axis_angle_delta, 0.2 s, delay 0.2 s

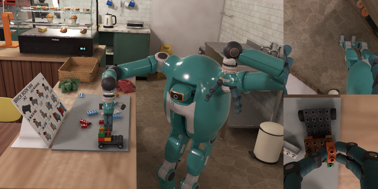R 546 -133 124, 3 3 -100, 67 74 4, 10, tips 0 -13 145, 12 14 146, -12 15 146. L 286 320 340, 0 0 -100, 0 -100 0, 126, tips 0 75 145, 12 -74 147, -12 -74 147. Base. Camera 1292 769 807, -68 -62 -39, -69 72 5

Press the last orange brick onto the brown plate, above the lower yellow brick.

right position: -0.2 -0.3 -2.2; rotation: 0.77 -0.63 0.08 3.7; gripper: 0.0; thumb: 0.0 1.8 -0.9; index: 0.0 -1.4 -0.6; middle: 0.0 -1.4 -0.6
left position: 0.0 -0.1 0.0
base: 0.0 0.0 0.0
